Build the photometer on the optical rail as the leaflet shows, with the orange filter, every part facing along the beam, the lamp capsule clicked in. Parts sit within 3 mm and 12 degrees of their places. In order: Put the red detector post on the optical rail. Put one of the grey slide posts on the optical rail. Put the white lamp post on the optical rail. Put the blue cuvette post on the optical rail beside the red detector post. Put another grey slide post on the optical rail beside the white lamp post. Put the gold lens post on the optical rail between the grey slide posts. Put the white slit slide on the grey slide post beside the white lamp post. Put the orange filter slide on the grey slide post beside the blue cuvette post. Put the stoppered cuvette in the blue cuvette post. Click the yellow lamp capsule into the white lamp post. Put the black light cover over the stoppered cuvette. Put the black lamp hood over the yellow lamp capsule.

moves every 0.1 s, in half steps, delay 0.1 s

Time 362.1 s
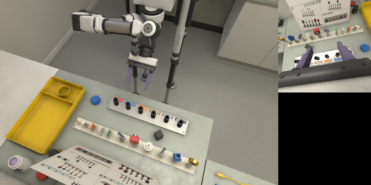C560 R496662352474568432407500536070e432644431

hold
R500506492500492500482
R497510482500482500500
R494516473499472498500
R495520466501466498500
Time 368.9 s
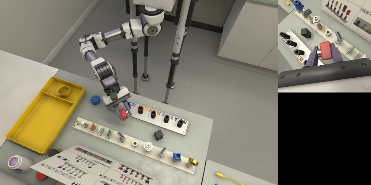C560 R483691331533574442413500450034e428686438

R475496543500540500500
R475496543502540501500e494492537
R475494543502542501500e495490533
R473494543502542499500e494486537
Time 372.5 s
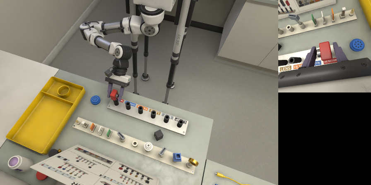C560 R466700358476574437407500537048e426684462

R500462500
R501438496500496500484
R502424487500490500500
R505434474500482500500
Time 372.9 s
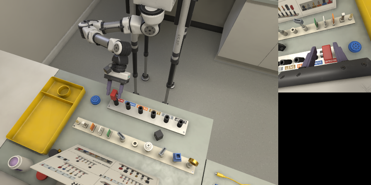C560 R466692358477574437406500535048e425680461

R507464460498472501500
R507492452498466499500
R508506448499462498500
R510510447500462500500
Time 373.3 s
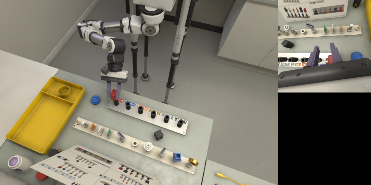C560 R468685350490574433401501516032e425677457

R510510449498462501500
R511510451498462501500
R509508450500462500500
R509510450500462500500
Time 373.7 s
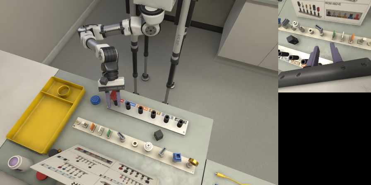C560 R470687340507574433401500489032e426681452

R509510452500462500500
R509510452498462501500
R509508452498462501500
R507510452500462500500
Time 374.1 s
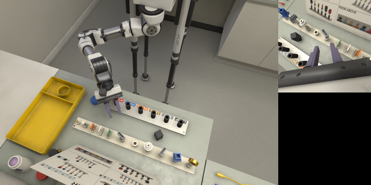C560 R472689330525574438407500463032e427683444

R508508454500462500500
R508514454500464500500
R508526456500464500500
R506538463500470500500
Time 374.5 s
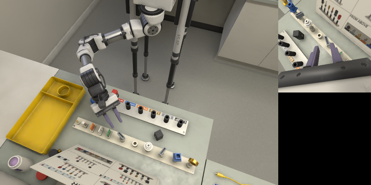C560 R473692320540574447420500440032e429684433

R504544476498482501500
R501536489498492501500
R499520498
R500506500
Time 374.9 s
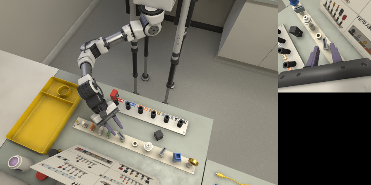C560 R474699316547574452428500431032e432688427

hold
hold
R506512492
R515524485
R519532480
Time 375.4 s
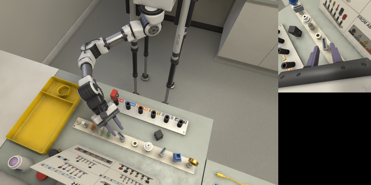C560 R475701315546574451428500431032e432689427

R517530480
R514528484
R513522488
R509514493
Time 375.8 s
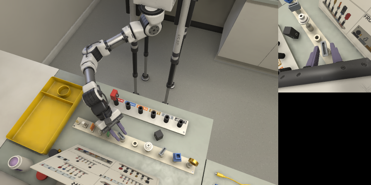C560 R478707312546574452428500431032e434691424

hold
hold
R500498500500500500468
hold
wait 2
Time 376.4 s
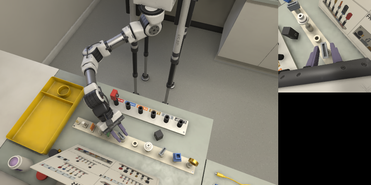C560 R479708311546574452428500431032e434692424

hold
hold
R500498500
R500488500
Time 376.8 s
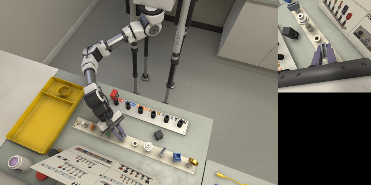C560 R479708311546574452428500431014e434692424

R500472500
R500460500500502500500
R501458504500504500500
R508464514500514500500
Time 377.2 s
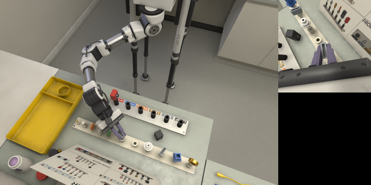C560 R479702311546574451427500432014e434689423

R516472527500526500500
R521480538500534500500
R524486541500536500500e487496535
R524492541500538500500
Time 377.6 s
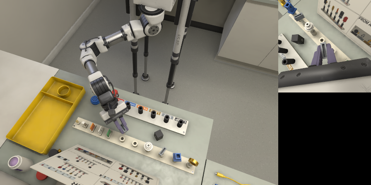C560 R482697317536574443416500446014e431686428

R525492543500540500500
R523492543500540500500
R525492545502540499500
R523492543502540499500
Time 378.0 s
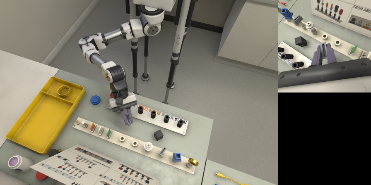C560 R487695325519574435404499471014e429684433

R523492543500540500500
R523492545500540500500
R523490545502540499500
R523490545502540499500
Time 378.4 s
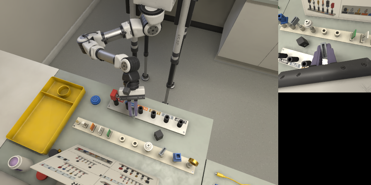C560 R492694334501574432400500499014e429680433

R523492545500540500500
R523492545501538502500
R520492542502534501500
R515494531502528499500
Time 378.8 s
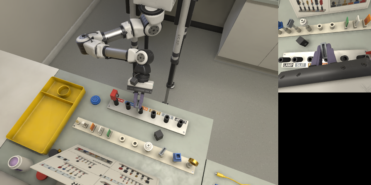C560 R496692343483574435403500525014e430674426

R510496520500520500500e507470475
R505498511e504474491
hold
hold
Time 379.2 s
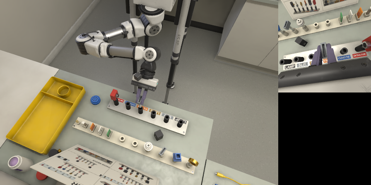C560 R498691347475574437407500536014e432668420

hold
R501512498e502498499
R501522498500502500500e499490502
R501528498e497484505
R499526498e498482507
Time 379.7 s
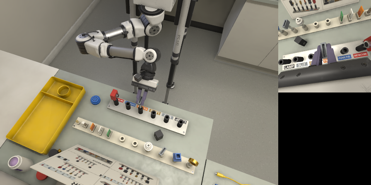C560 R498693347475574437407500537014e432667421

R500530500
R498536501
R500538500
R500534500
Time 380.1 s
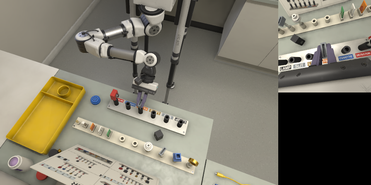C560 R498700347475574438407500537014e432666422

R500522500
hold
hold
R500506500502500499515
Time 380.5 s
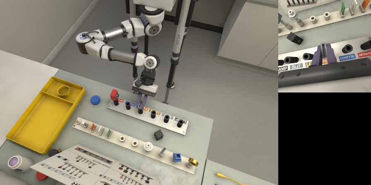C560 R498703347475573437407500537014e432669422

hold
hold
hold
hold
hold
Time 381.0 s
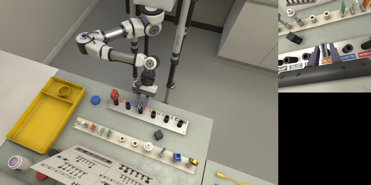C560 R498704347475574438407500537029e432669422

R500496500
R500476500
R501456496500500500530
R508454469
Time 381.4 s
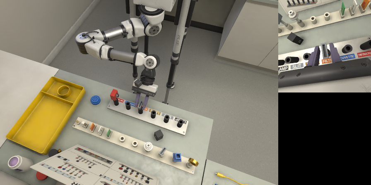C560 R498701347475574437407500537029e432668422

R518468439
R525488414498498501500
R527502407496498501500
R526510403496500501500
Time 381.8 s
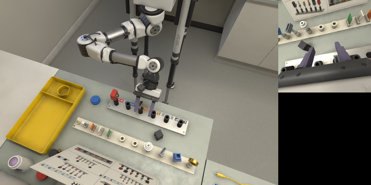C560 R502696334475574437407500537059e436664414

R528512402496500501500
R529512404496500501500
R527510413
R520508432496498501500
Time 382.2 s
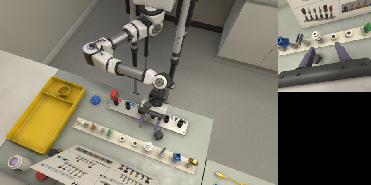C560 R508698315475573436407500537059e444664401

R513506452
R505502476
hold
hold
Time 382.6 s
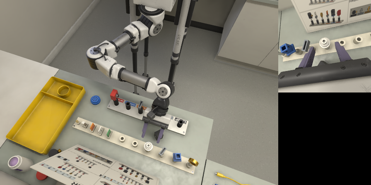C560 R510699306475572435407500536059e450665395

R500502500
hold
hold
R497514488
R491528476500502500500
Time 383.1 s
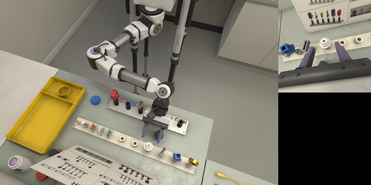C560 R510699306475572435407500536059e450665395

R487536470
R490532472
R489530476
R492526479
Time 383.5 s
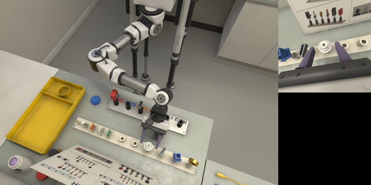C560 R508705301474572435407500537059e451668393

R494516487
hold
hold
R500500500500500500460
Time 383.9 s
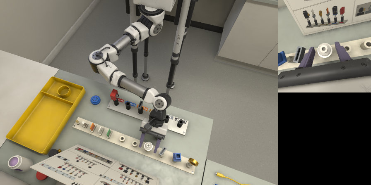C560 R507709298475572435407500537059e451670393

R500500500500500500460
R500500500500500500460
hold
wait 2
R500500500500500500460
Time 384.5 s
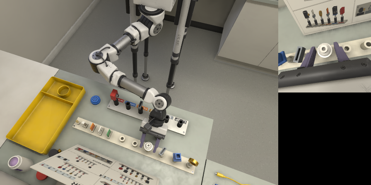C560 R507709298475572435407500537045e451670393

R500500500500500500460
R500498500
R500488500
R500474500
R500464500
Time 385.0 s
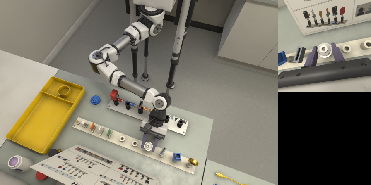C560 R507708298475572435407500537039e451670393

R502458501
R513448509
R528442519
R552450535
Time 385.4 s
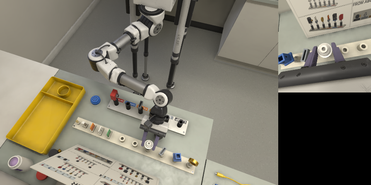C560 R508700299475572435407500537039e452666393

R571466551
R582484562
R587494563
R587500563501500502500
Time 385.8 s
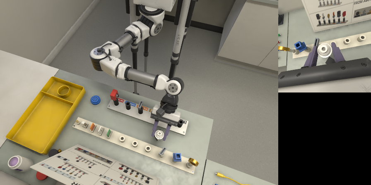C560 R520692308475571435407501537039e456661389

R587502563e549466467
R584502561e551444473
R577500557e554430478
R561500545e545450483
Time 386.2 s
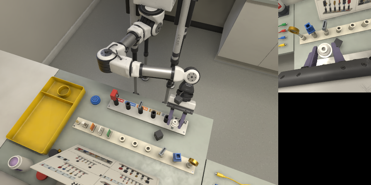C560 R538692321474571435407500537039e466655382

R542500532e534476486
R521502517e516498491
Re503502497
hold
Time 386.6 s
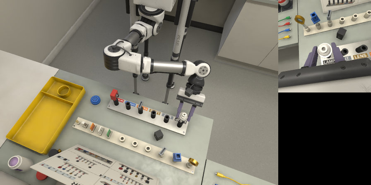C560 R547693328474571435407500537039e473648380

hold
R502510499
R504520501
R504526501
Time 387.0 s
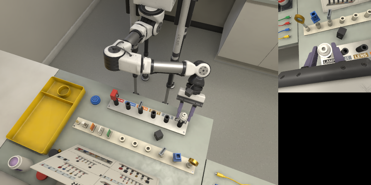C560 R548694328474571435407500537039e473649379

R501526502
R500530500
R500536500
R500536500
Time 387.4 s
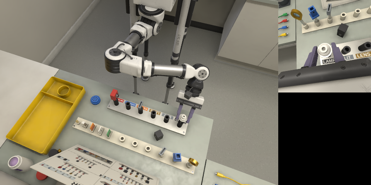C560 R548700328474571435407500537039e474651379

R500532500
R500520500
hold
hold
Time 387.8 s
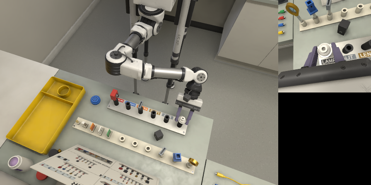C560 R548704328474571434407500537039e474654378

hold
R500506500502500499515
hold
hold
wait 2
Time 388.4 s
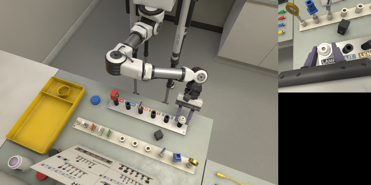C560 R548705328474571435407500537047e474654378

R498498501
R498484501
R500458500
R497442482500494500488
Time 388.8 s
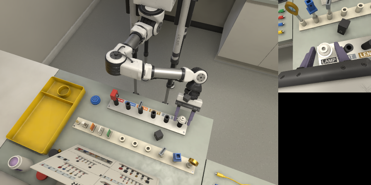C560 R548704328474572435407500537054e474654378

R488446451500486500500
R479468419502478499500
R473488399501472498500
R471500392499468498500
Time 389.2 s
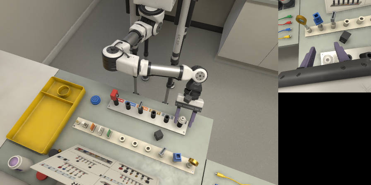C560 R546695320479572434404499529049e470650381

R472504394499468498500
R476504407500472500500
R482504428500478500500
R489504455499486498500
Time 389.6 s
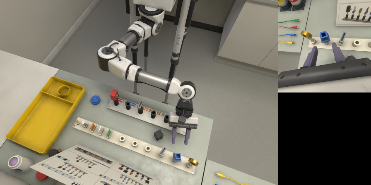C560 R540695299494573432400500509042e465654383

hold
hold
R502498499
hold
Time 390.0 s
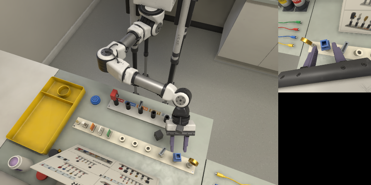C560 R539695293498573431400500503042e464656383

R499502498
R501518487
R501532475
R501538468
R499534473
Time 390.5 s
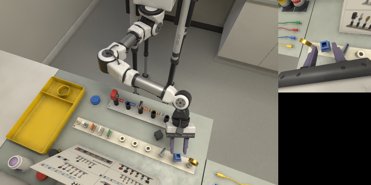C560 R539698291498573431400500503042e465658382

R499520484
hold
hold
R500500500500500500460
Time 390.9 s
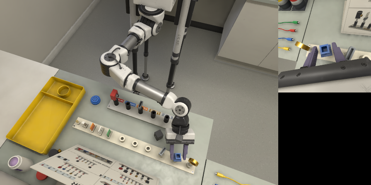C560 R539703287498573431400500503042e467660381

R498500501500500500460
R500500500500500500460
hold
R500500500500500500465
hold
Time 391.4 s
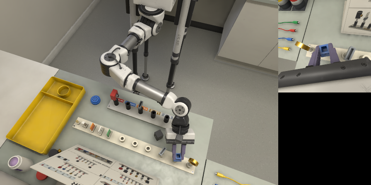C560 R539703287498573431400500503023e467660381

R500498500
R500488500
R500474500
R500460500
R500452500
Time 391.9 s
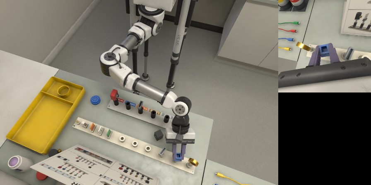C560 R539701287498573431400500503023e467659381

R497436505
R491422511
R475412530500504500500
R459418547500508500500e467448537
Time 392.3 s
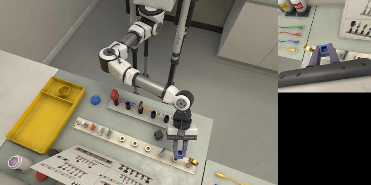C560 R538688288498573431400500503023e467653382

R444442566500510500500
R433468579501512502500
R429488587501514502500
R428494589500514500500
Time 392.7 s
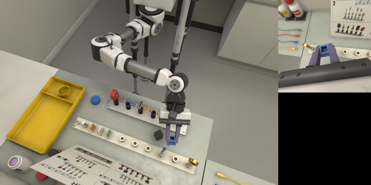C560 R528676300494572431400500509023e458645391

R426498590502514499500
R425498588502514499500
R425500588502514499500
R426500590502514499500
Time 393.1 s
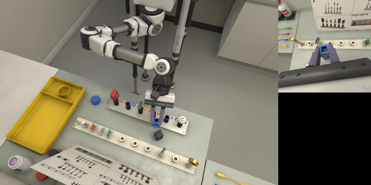C560 R513675318488572432402500518023e445643406

R426500590500514500500
R428500589500514500500
R428504589502514499500
R427508587502514499500
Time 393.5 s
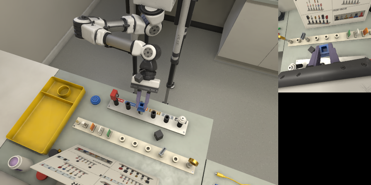C560 R499675336481572433404500527023e434644424

R434528581502512499500
R444548568500510500500
R465558543
R483552521
